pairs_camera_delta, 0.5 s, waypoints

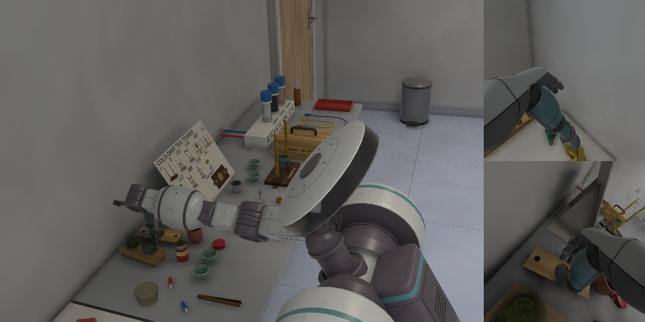R -321 268 1997, 8 88 47, 37 -47 80, 41, tips 21 27 153, 34 89 155, 9 89 154. L -596 279 831, -31 46 83, 81 -34 48, 119, tips 21 14 152, 30 -130 154, 6 -130 154. Base. Camera 1189, -8 -88 -47

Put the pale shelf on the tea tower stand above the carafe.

R: position x=-15 y=-110 z=-55 rotation rx=-1.1 ry=-10.4 rz=-5.7 grip=-15 thumb thumb_x=+2 thumb_y=+12 thumb_z=-2 index index_x=-1 index_y=-6 index_z=-1 middle middle_x=+0 middle_y=-4 middle_z=-1 | L: position x=+1 y=+0 z=-1 index index_x=+0 index_y=+0 index_z=+0 middle middle_x=+0 middle_y=+0 middle_z=+0 | base forward=+0 left=+0 turn_left=+0.0
